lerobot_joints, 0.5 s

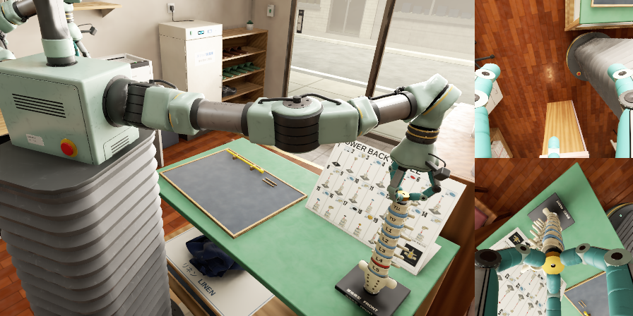R joints 65 103 -59 49 130 -123 -96, 130 -820 332, -3 -1 -100, 7 100 -2, 21, tips 0 -20 132, 17 8 132, -15 8 132. L joints 113 61 -75 122 -119 146 -80, 344 293 454, 0 0 -100, 0 -100 0, 142, tips 0 82 147, 71 -41 147, -71 -41 147. Torso joints 443. Base. Camera -592 -663 778, 82 28 -49, 34 -94 3
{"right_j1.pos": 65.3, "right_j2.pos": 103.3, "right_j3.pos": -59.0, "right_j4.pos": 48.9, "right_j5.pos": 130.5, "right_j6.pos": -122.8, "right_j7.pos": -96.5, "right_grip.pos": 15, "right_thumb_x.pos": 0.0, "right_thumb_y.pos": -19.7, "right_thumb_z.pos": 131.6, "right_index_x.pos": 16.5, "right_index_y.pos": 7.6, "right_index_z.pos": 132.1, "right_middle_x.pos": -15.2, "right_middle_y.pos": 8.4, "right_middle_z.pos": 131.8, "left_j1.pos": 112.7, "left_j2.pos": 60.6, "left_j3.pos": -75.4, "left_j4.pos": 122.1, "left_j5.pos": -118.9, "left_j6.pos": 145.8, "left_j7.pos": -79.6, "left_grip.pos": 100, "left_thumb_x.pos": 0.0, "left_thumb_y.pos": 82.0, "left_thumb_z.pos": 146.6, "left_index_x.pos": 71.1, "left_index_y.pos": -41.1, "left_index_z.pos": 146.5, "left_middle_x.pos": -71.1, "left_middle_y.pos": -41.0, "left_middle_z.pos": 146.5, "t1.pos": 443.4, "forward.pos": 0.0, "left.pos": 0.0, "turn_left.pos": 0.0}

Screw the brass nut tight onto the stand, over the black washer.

{"right_j1.pos": 46.6, "right_j2.pos": 102.7, "right_j3.pos": -50.2, "right_j4.pos": 41.6, "right_j5.pos": 138.1, "right_j6.pos": -118.8, "right_j7.pos": -24.5, "right_grip.pos": 4, "right_thumb_x.pos": 0.0, "right_thumb_y.pos": -11.8, "right_thumb_z.pos": 126.6, "right_index_x.pos": 5.6, "right_index_y.pos": 0.9, "right_index_z.pos": 124.4, "right_middle_x.pos": -6.2, "right_middle_y.pos": 2.1, "right_middle_z.pos": 125.8, "left_j1.pos": 112.7, "left_j2.pos": 60.6, "left_j3.pos": -75.4, "left_j4.pos": 122.1, "left_j5.pos": -118.9, "left_j6.pos": 145.8, "left_j7.pos": -79.6, "left_grip.pos": 100, "left_thumb_x.pos": 0.0, "left_thumb_y.pos": 82.0, "left_thumb_z.pos": 146.6, "left_index_x.pos": 71.1, "left_index_y.pos": -41.1, "left_index_z.pos": 146.5, "left_middle_x.pos": -71.1, "left_middle_y.pos": -41.0, "left_middle_z.pos": 146.5, "t1.pos": 443.4, "forward.pos": 0.0, "left.pos": -0.1, "turn_left.pos": 0.0}
